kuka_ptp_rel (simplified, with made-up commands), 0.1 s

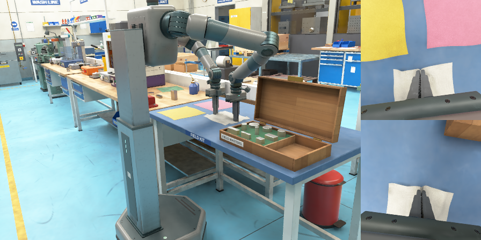R joints 75 35 -122 109 60 -57 -4, 467 -193 14, 0 0 -100, -100 -1 0, 3. L joints 77 9 -125 99 -111 56 10, 470 8 14, 0 0 -100, 100 0 0, 3. Torso joints 918. Base. Camera -724 -1501 566, 50 82 -30, 85 -53 -5

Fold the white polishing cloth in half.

R: PTP_REL {A1 -0.05, A2 -0.01, A3 0.00, A4 -0.08, A5 -0.02, A6 0.04, A7 -0.04}
R: GRIP(0.3)
L: PTP_REL {A1 -0.12, A2 -0.12, A3 0.02, A4 -0.29, A5 0.06, A6 -0.04, A7 -0.14}
L: GRIP(4.4)
